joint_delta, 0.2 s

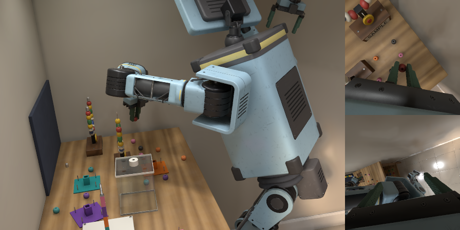R joints 162 -2 26 125 23 110 79, 31 -380 483, 35 0 -94, -77 -57 -28, 110. L joints 119 15 -106 86 -95 69 -118, 563 26 134, 25 -5 -97, -21 -98 0, 20. Torso joints 450. Base. Camera -442 1252 765, 51 -78 -37, -85 -52 -6

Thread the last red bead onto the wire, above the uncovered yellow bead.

L540550519547526534501480 B500500500
